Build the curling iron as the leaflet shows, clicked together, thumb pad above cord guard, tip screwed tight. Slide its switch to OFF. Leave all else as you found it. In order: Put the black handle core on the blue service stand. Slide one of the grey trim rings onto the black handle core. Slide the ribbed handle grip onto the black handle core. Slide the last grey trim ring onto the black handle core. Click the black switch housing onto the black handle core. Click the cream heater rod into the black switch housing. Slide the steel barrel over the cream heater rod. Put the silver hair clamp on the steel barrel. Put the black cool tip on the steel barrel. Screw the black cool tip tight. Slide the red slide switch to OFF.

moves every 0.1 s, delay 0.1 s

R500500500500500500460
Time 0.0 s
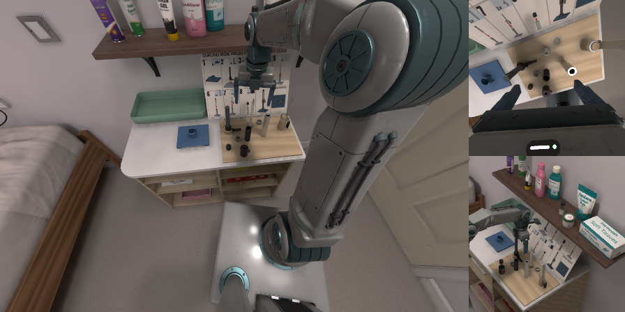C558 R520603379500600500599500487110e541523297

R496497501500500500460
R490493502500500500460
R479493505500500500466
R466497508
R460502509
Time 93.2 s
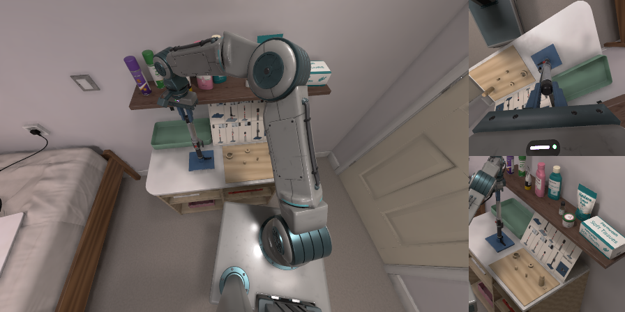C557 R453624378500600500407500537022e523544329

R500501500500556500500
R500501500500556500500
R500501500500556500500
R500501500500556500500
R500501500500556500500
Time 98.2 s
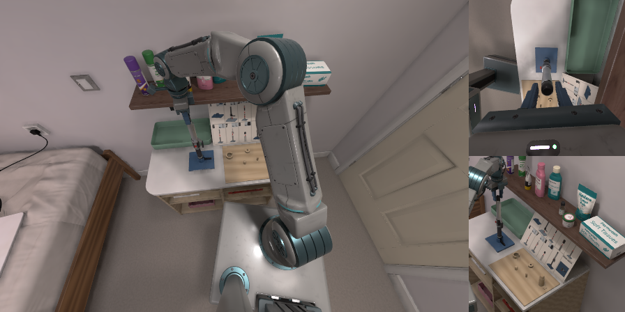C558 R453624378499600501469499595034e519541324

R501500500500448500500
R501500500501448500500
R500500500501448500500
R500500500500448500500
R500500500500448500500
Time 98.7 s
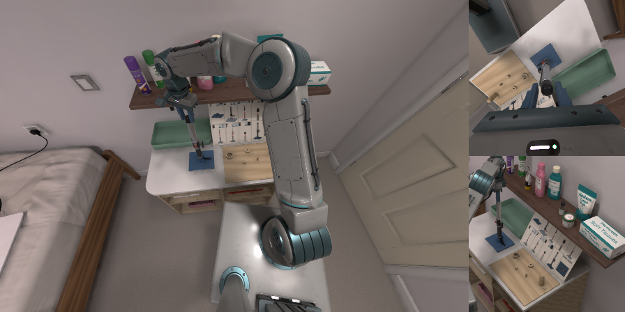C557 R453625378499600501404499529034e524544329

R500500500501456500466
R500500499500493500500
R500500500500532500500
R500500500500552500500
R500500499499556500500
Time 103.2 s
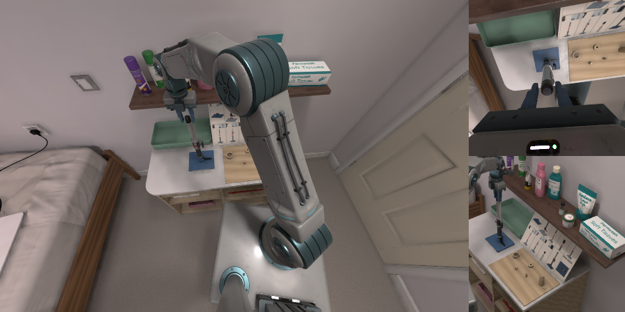C558 R453625378500600501599500515034e509539316

R500500500500448500500
R500500500500449500500
R501500500500449500500
R501499500501448500500
R500500500501448499500
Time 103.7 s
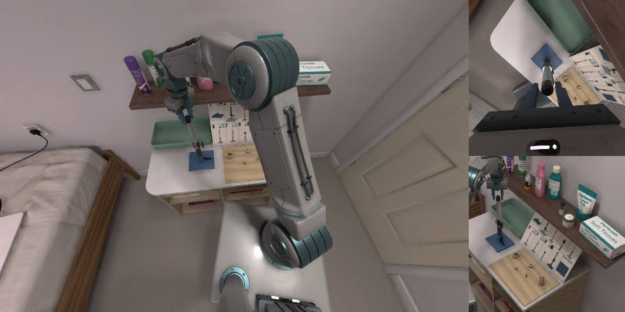C558 R453625378499600500544500590034e514540320

R500500500500448499500
R500500500500448500500
R501500500500448500500
R500499499500448500500
R500500500500449500500
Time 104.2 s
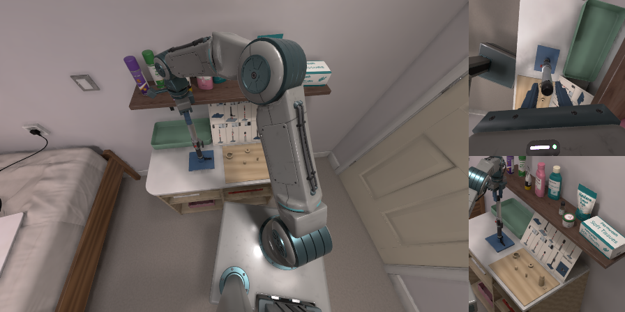C558 R453625378500600500451499587034e519542325

R500500500501449500500
R500500500501448500500
R500500500500448500500
R501500501500448500500
R501500500500455500466
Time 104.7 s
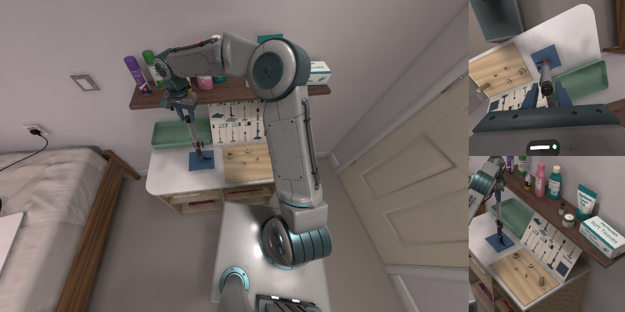C557 R453625378499600500401499510034e524545330

R500500499500493500500
R499500500500533500500
R499500500500552500500
R500500500500556500500
R501500500500556500500
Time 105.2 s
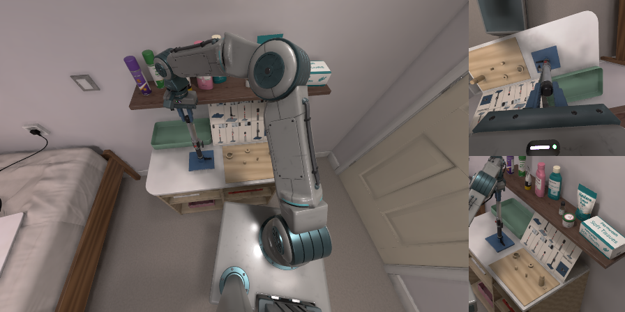C557 R453625378499600500401499517023e524545330

R500500500500556500500
R500500500500556500500
R500500500500556500500
R501500500500556501500
R501501500500556501500
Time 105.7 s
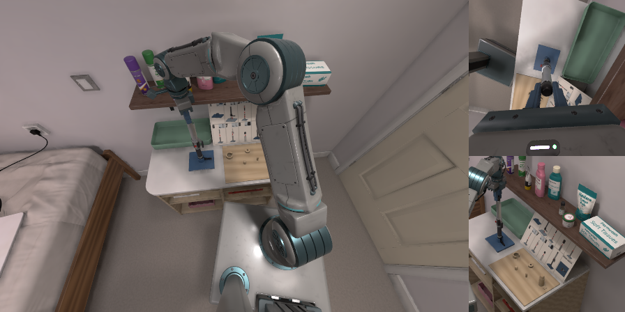C558 R453625378500600501464499593023e518541324

R500501500499556500500
R500501500499556500500
R500501499500556500500
R500501499500556500500
R500501500499556501500
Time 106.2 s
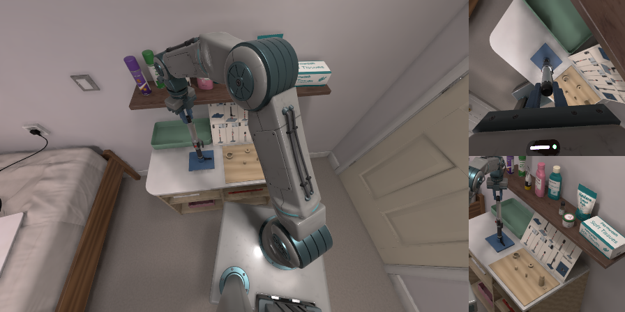C558 R453625378500600501563499578023e513540319

R500501500499556501500
R500501500500556501500
R500501499500556500500
R500501500499556500500
R500501500500555501500
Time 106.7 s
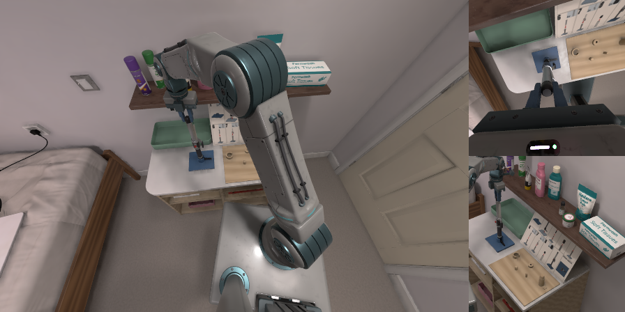C557 R453625378500600501599500485023e507539315

R500501500500555501500
R500501500500556500500
R499501500500556500500
R500501500500556501500
R500501500500556501500
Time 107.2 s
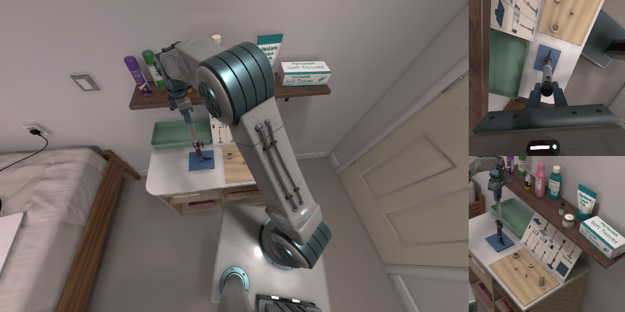C558 R453625378500600500538500408023e502540311

R500501500500552500500
R500501500500533500500
R500501500500512500500
hold
hold
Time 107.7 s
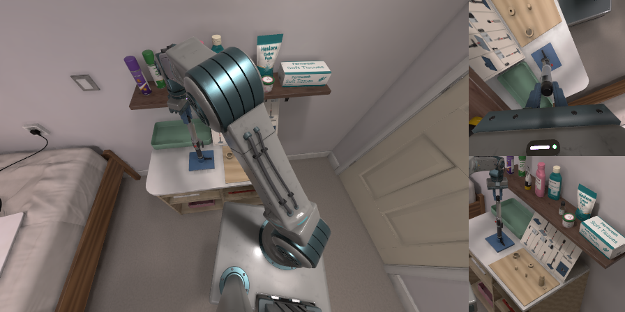C557 R453625378499600500469500405023e499540308

R500501499500477500511
R500501499500454500500
R501501500500444500500
R501499500500443500500
R500499500500443500500
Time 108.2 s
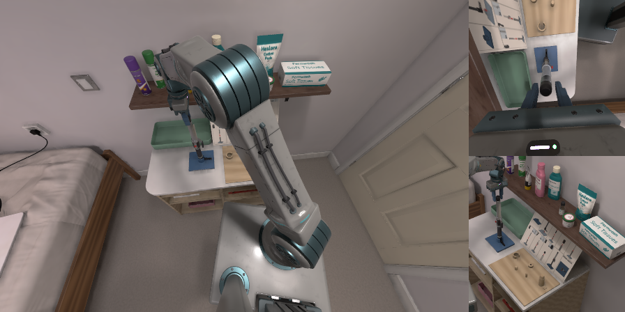C558 R453625378500600500521500402034e501540310

R500500500500444500500
R500500500500444500500
R500500500500444501500
R500500500500445501500
R501500501500445500500
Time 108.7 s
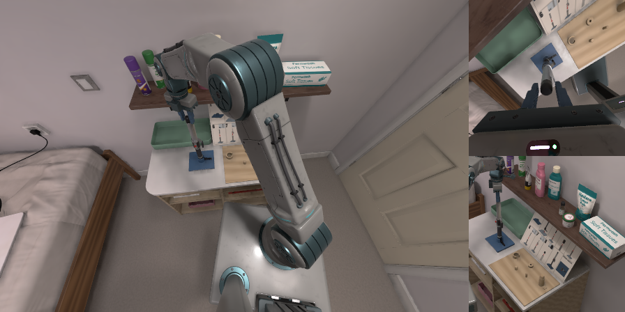C557 R453625378499600500595501469034e507539314

R500500500500444500500
R500500500500444500500
R501499500501444500500
R501499500501444500500
R500500500500444500500
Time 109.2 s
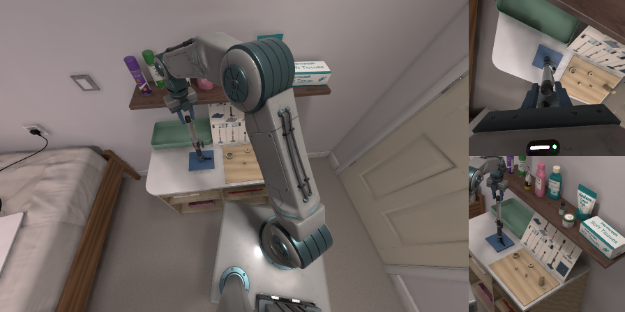C558 R453625378499600500575501566034e512540319

R500500500500444500500
R500500500500445500500
R501500500501445500500
R500500500501444500500
R500500500500444500500
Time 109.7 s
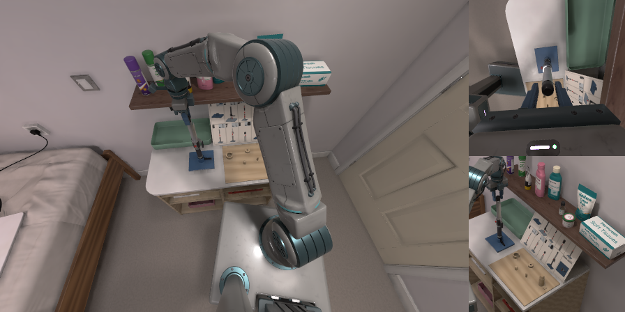C557 R453625378500600500482500598034e517541323

R500500500500444500500
R500500500500444500500
R500500500501444500500
R500499500501445500500
R501500500500445500500
